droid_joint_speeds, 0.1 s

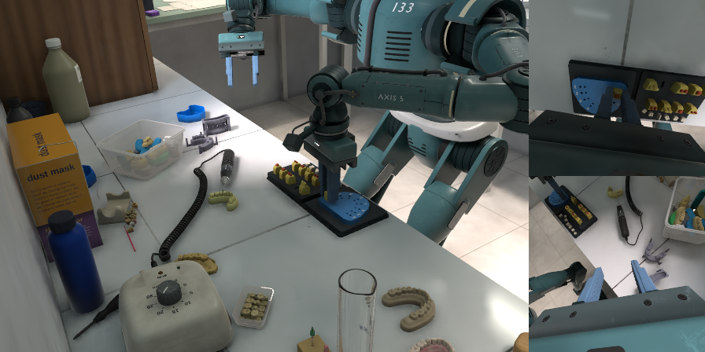R joints 79 76 -68 131 -82 61 -5, 396 -181 142, 32 54 -77, 86 -51 0, 50. L joints 87 52 -90 110 88 -89 52, 431 219 37, 0 0 -100, -10 -99 0, 16. Torso joints 265. Base. Camera 895 838 515, -41 -77 -49, -87 50 -6

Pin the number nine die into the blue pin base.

[0.00, 0.01, 0.00, 0.00, 0.00, 0.00, 0.00, 0.55, 0.09, 0.00, 0.07, 0.01, 0.10, -0.12, -0.01, 0.73, 0.001, 0.000, 0.000, 0.00]
